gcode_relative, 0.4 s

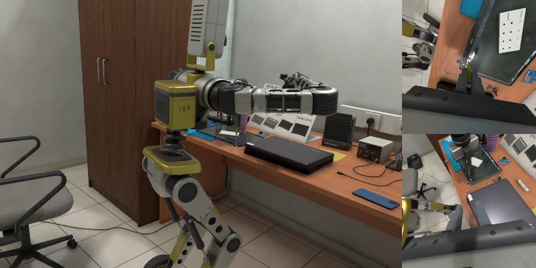R 379 -54 997, 0 71 -71, 100 0 0, 30. L 394 208 861, 0 2 -100, 93 37 1, 10. Base. Camera -632 -1185 1320, 48 83 -29, 87 -49 4

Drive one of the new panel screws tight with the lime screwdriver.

T2 G91 G1 X2.1 Y-0.2 Z0.0 A-1.0 B1.1 C-51.6 S0.2
